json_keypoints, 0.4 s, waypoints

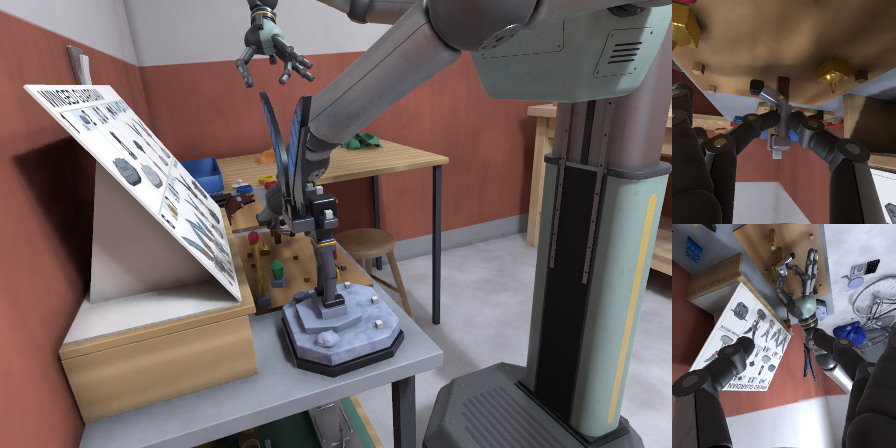R 522 -353 345, 18 56 -81, -95 33 1, 56, tips 0 -38 145, 23 101 131, 0 36 147, -23 101 131. L 565 -190 58, 14 -71 -69, 98 20 -1, 6, tips 0 13 144, 23 -85 142, 0 -11 146, -23 -85 143. Base. Camera 706 629 345, -29 -89 -34, -94 34 -8
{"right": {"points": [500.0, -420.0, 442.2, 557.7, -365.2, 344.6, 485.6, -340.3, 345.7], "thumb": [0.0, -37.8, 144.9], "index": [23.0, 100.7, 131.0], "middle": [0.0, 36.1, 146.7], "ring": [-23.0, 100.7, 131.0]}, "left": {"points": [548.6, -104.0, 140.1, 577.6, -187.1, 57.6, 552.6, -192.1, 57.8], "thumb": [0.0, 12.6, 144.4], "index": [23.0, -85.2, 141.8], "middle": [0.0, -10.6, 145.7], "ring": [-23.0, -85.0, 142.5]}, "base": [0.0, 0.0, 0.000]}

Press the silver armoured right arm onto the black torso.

{"right": {"points": [500.1, -419.9, 442.1, 558.1, -365.2, 344.5, 485.3, -340.1, 345.7], "thumb": [0.0, -38.2, 145.0], "index": [23.0, 102.5, 129.2], "middle": [0.0, 36.0, 146.4], "ring": [-23.0, 102.5, 129.2]}, "left": {"points": [548.7, -103.5, 142.6, 575.1, -187.2, 60.2, 555.5, -191.1, 60.3], "thumb": [0.0, -6.8, 133.9], "index": [23.0, -78.1, 144.8], "middle": [0.0, 17.0, 129.2], "ring": [-23.0, -88.6, 139.9]}}
